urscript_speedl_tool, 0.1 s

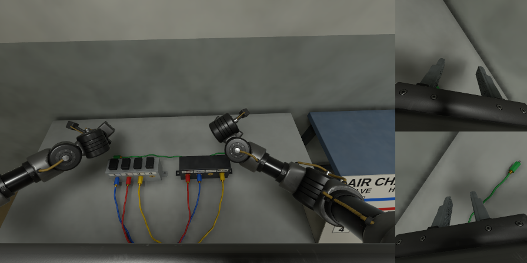R 130 655 460, 23 83 51, 79 15 -59, 36. L -386 638 442, -35 67 65, 69 -28 67, 62. Base. Head 0 55. Camera 787, 0 82 57, 100 0 0

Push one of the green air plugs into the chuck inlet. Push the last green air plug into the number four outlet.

speedl(in_tool([0.041, 0.056, 0.049, -0.52, 0.12, 0.40]), a=5) # right
rq_move(171) # right
speedl(in_tool([-0.006, 0.006, 0.043, 0.55, 0.10, -0.35]), a=5) # left
rq_move(106) # left
set_base([0.000, 0.000, 0.00])
set_head([0.00, 0.00])
